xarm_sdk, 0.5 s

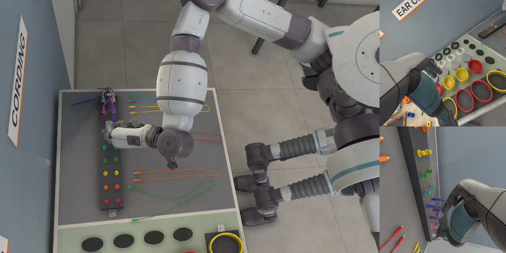R 789 -75 72, 18 -79 -58, 98 20 2, 2, tips 24 42 133, 27 75 136, 9 54 90. L 435 518 252, 0 0 -100, -100 0 0, 119, tips 21 14 152, 30 -130 154, 6 -130 154. Base. Camera 805 437 1068, -22 -44 -87, -98 11 19
right.set_servo_cartesian([789.2, -74.6, 72.3, 177.5, 54.5, 99.6])
right.set_gripper_position(17)
right.move_thumb(23.9, 42.0, 133.1)
right.move_index(27.1, 75.0, 135.6)
right.move_middle(8.7, 54.3, 89.9)
left.set_servo_cartesian([434.7, 518.3, 252.3, -179.9, -0.1, -90.0])
left.set_gripper_position(850)
left.move_thumb(21.4, 13.6, 151.9)
left.move_index(29.9, -129.6, 153.6)
left.move_middle(5.8, -130.1, 154.5)
base.move(0.0, 0.0, 0.0)

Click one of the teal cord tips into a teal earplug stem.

right.set_servo_cartesian([759.9, -138.5, 62.8, 179.1, 23.3, 66.8])
right.set_gripper_position(15)
right.move_thumb(24.1, 42.0, 133.1)
right.move_index(27.1, 74.9, 135.5)
right.move_middle(8.7, 54.3, 92.9)
left.set_servo_cartesian([435.1, 517.8, 252.4, -180.0, 0.0, -90.0])
base.move(0.0, -0.1, 0.0)
